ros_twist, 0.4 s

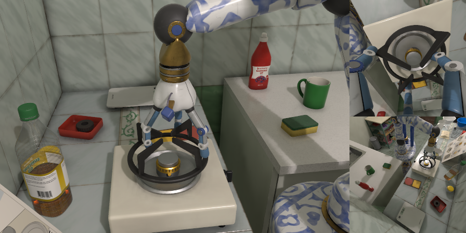R 352 307 157, 0 0 -100, 95 31 0, 111, tips 0 -77 145, 48 30 148, -48 30 148. Camera -135 630 552, 72 -48 -50, -56 -83 -1

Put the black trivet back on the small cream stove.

twist: {linear: {x: -0.001, y: 0.007, z: -0.030}, angular: {x: 0.00, y: 0.00, z: 0.00}}
gripper: {position: 0.095}
thumb: {thumb_x: 0.000, thumb_y: 0.000, thumb_z: 0.000}
index: {index_x: 0.000, index_y: 0.000, index_z: 0.000}
middle: {middle_x: 0.000, middle_y: 0.000, middle_z: 0.000}
